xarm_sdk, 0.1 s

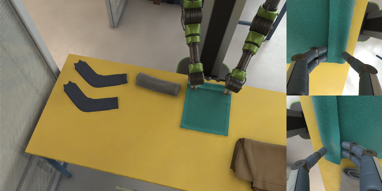R 398 -87 831, -13 0 -99, 99 0 -13, 35, tips 0 -26 145, 12 25 147, -12 25 146. L 394 111 831, -13 0 -99, -99 0 13, 35, tips 0 26 146, 12 -26 147, -12 -25 146. Base. Camera 1324 -147 2328, -45 -14 -88, -23 97 -3
right.set_servo_cartesian([397.6, -86.6, 831.4, -172.4, 0.0, 90.0])
right.set_gripper_position(234)
right.move_thumb(0.0, -26.4, 145.3)
right.move_index(11.5, 25.5, 146.6)
right.move_middle(-11.5, 25.3, 146.3)
left.set_servo_cartesian([393.8, 111.1, 831.3, 172.3, 0.2, -90.1])
left.set_gripper_position(234)
left.move_thumb(0.0, 26.4, 145.6)
left.move_index(11.5, -25.6, 146.7)
left.move_middle(-11.5, -25.2, 146.2)
base.move(0.0, 0.0, 0.0)

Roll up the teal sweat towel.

right.set_servo_cartesian([400.6, -86.7, 830.6, -172.6, -0.1, 90.0])
right.set_gripper_position(233)
right.move_thumb(0.0, -26.9, 145.2)
right.move_index(11.5, 25.6, 146.6)
right.move_middle(-11.5, 25.4, 146.3)
left.set_servo_cartesian([396.4, 111.7, 830.6, 172.7, 0.2, -90.1])
left.move_thumb(0.0, 26.3, 145.0)
left.move_index(11.5, -25.5, 146.8)
left.move_middle(-11.5, -25.4, 146.2)
base.move(0.1, -0.2, 0.0)
